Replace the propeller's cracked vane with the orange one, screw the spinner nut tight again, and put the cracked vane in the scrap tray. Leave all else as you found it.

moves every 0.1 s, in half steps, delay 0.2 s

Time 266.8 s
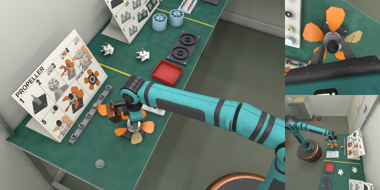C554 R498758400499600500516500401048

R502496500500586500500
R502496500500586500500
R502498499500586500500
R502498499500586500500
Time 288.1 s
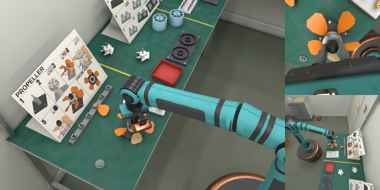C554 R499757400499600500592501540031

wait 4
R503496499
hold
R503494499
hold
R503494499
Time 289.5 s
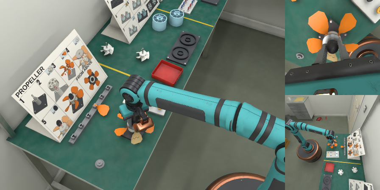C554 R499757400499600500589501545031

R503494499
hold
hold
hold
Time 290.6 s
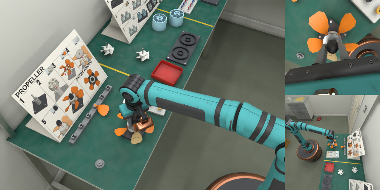C554 R499756400499600500589501545031

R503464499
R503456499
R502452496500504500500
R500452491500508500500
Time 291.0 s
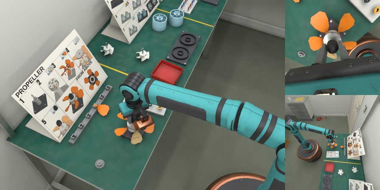C554 R499751400499600500589501545032

R496464480500518500500
R492478471500528500500
R486492463500536500500
R484498456500540500500
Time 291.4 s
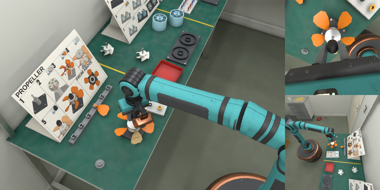C554 R498745398499600500592501539031

R483500453500542500500
R485502452500544500500
R486502454500546500500
R486502451500546500500
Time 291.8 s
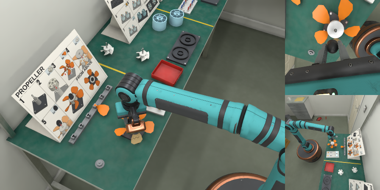C554 R495746391500600500599500517031

R487502452500546500500
R486502451498544500500
R485502452498544500500
R484504453498544500500
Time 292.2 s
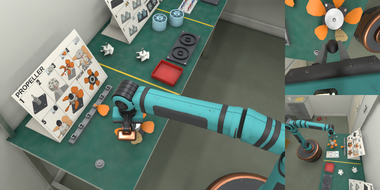C554 R493746385500600500600500495031

R486504454500544500500
R487508454500546500500
R488514454501546502500
R486524452501546502500
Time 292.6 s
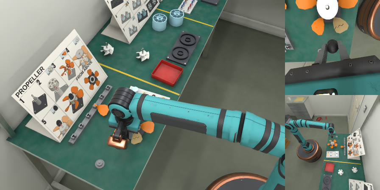C554 R491747377500600500596500472031

R485532452501544502500
R487540453500544500500
R487546452500544500500
R488548451498544501500
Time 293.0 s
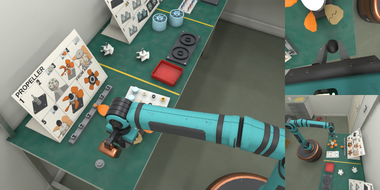C554 R488752369500600500585500447031

R491552453498540501500
R491554458498536501500
R494556470500526500500
R496558482500516500500
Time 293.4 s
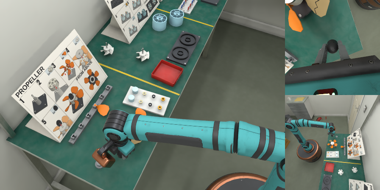C554 R486759363500600500572500431031

R498556493
R500552500
R502542501
R503534500
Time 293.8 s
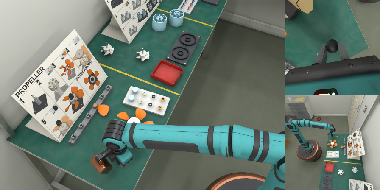C554 R485768360500600500565500424031

R503522500
R503516500
hold
hold
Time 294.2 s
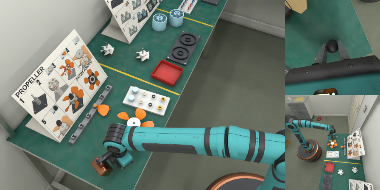C554 R485774360500600500565500424031

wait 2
R501500498
R501502498
R503506500
R502510501
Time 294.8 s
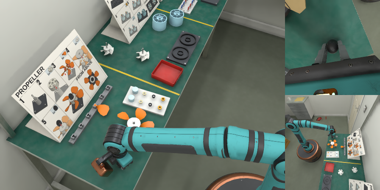C554 R485775360500600500565500424031

R502510501
R502508501
R502506501
R502504501
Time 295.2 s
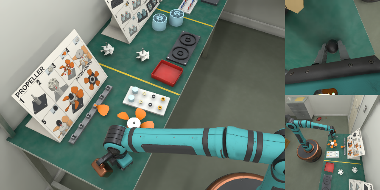C554 R485777360500600500565500424031

R500504500
R501502498
R503502500
R503502500
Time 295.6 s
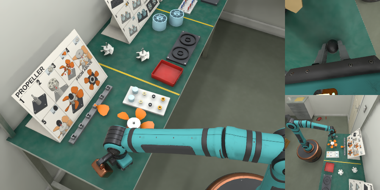C554 R485778360500600500565500424031

R503504500
R503498500
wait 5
R503498500500500500515
R503498500500500500513
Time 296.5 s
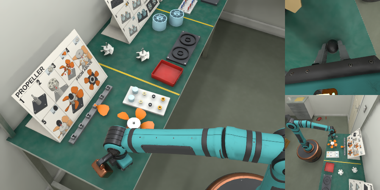C554 R485778360500600500565500424031

hold
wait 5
R500494500
R500488500500500500505
R500480500
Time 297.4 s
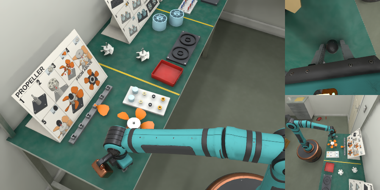C554 R485778360500600500565500424044

R503472500
R503462500
R503450500
R502440501500502500500
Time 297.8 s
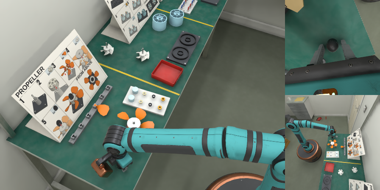C554 R485775360500600500565500424049

R505432504500504500505
R506432511500512500500
R509432521500522500503
R510440529500532500500
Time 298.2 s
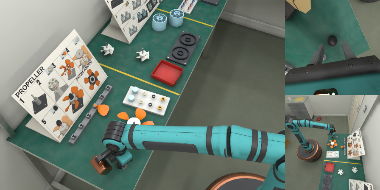C554 R485768360500600500565500424054

R510444539500538500504
R511448540500542500500
R514448542500544500503
R515450543500544500500
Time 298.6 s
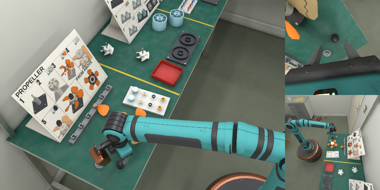C554 R486759364500600500554500416061

R517456544500544500500
R517468548500544500500
R520480553502544501500
R521490558502544501500
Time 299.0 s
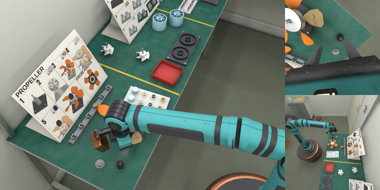C554 R488751370500600500532500405064

R524494560502544500505
R523494560500544500500
R525496560500544500500
R524494561500544500500
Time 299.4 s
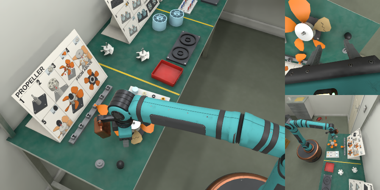C554 R491749379500600500509500400065

R524496559500544500500
R524494560500544500500
R523498559502544500500
R522502557502540500503
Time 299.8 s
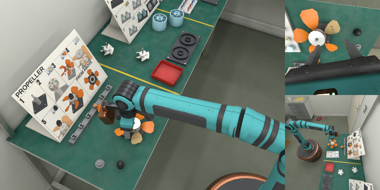C554 R495749389500600499482499402069

R520510549502534499500
R516522535500524500500
R511530522500516500496
R507534510
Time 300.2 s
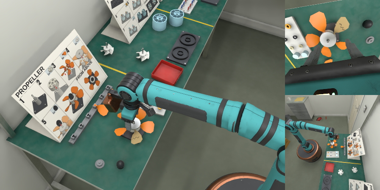C554 R497749397500600500463500407072

R503532503
R502526499
R502518499
R502510499
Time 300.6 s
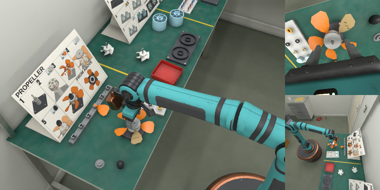C554 R498755400500600500457500410068

hold
hold
hold
hold
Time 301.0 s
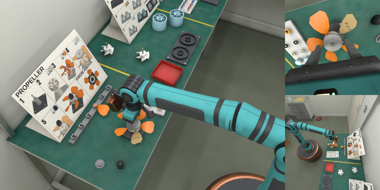C554 R499757400500600500457500410068

R502498499500500500497
R502502499500500500507
R502506499
R502510499
R501510497
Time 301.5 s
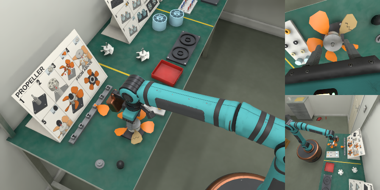C554 R499757400500600500457500410065

R501508497
R503506496
hold
R504502498
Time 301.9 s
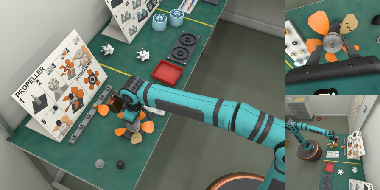C554 R498759400500600500457500410065

R502500499
hold
hold
hold
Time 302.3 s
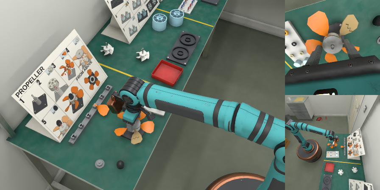C554 R499760400500600500457500410065

hold
R500500500
hold
R500502500
R500500500503500501493
hold
R501498497500500500493
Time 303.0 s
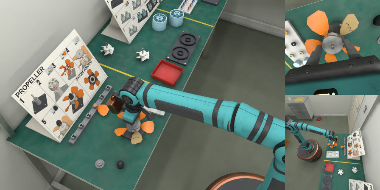C554 R498760400500600500457500410065

R502498499500500500500
R502498499500500500493
R502498499500500500504
hold
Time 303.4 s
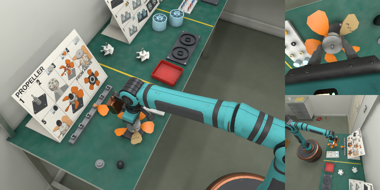C554 R498760400500600500457500410057

hold
hold
hold
R502496499
hold
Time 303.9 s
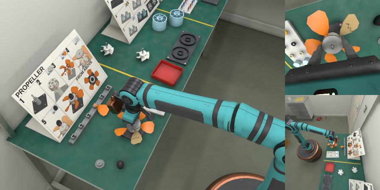C554 R498760400500600500457500410057

R502492499
R502490499
R502486499
R502484499
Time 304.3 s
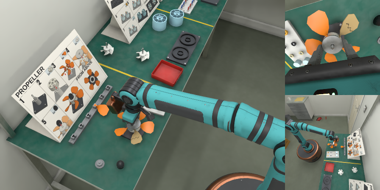C554 R498760400500600500457500410057

R502482499
R502480499
R502480499
R502480499
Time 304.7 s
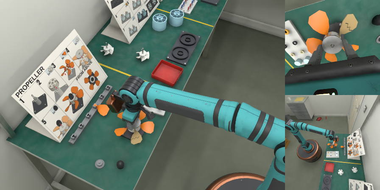C554 R498758400500600500457500410057

R502482499
R502482499
R502482499
R503484501
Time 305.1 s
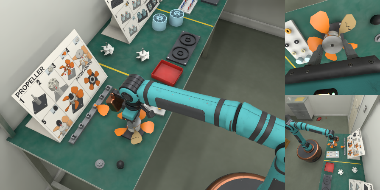C554 R498755400500600500457500410057

R503486501
hold
hold
hold
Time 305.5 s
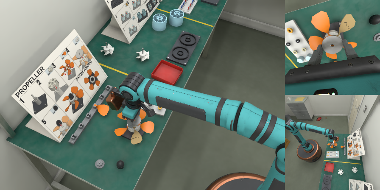C554 R499753400500600500457500410057

hold
R498496496
R495492494
R489490485500502500500
R483488477501506502500
R471488467501508502500
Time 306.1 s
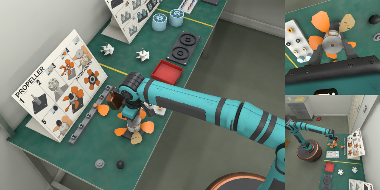C554 R498753400500600500457500410057

R463490460501512502500
R454496449500516500500
R449502441498518501500
R445504437498520501500
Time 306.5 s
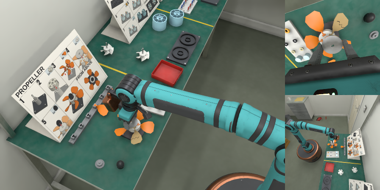C554 R494751395500600501453500412057

R443504434498520501500
R440502434500522500500
R442502433500522500500
R440502432500522500500
